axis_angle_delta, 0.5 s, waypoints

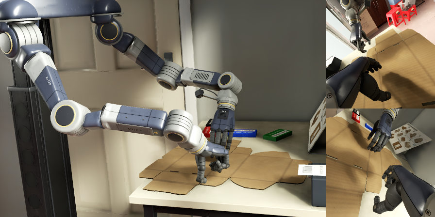R 601 -33 24, 4 13 -99, 25 96 14, 36, tips 15 12 111, 16 82 112, 6 44 74, -10 40 66, -22 39 59. L 524 167 37, -10 -2 -99, -25 97 0, 75, tips 15 -2 124, 21 -92 126, 4 -92 125, -12 -93 122, -27 -93 108. Base. Camera 1125 -1115 498, -52 83 -21, 85 51 -7

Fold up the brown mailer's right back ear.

right position: 0.0 0.0 0.0; gripper: 3.6; thumb: 0.0 0.0 0.0; index: 0.0 0.0 0.0; middle: 0.0 0.0 0.0; ring: 0.0 0.0 0.1; little: 0.0 0.0 0.0
left position: 0.0 -0.1 -2.4; rotation: 0.14 -0.85 0.51 0.2; gripper: 7.5; thumb: 0.0 0.0 0.0; index: 0.0 0.1 0.0; middle: 0.0 -0.1 0.0; ring: 0.0 0.0 0.0; little: 0.0 -0.1 0.0
base: -0.1 0.1 0.0
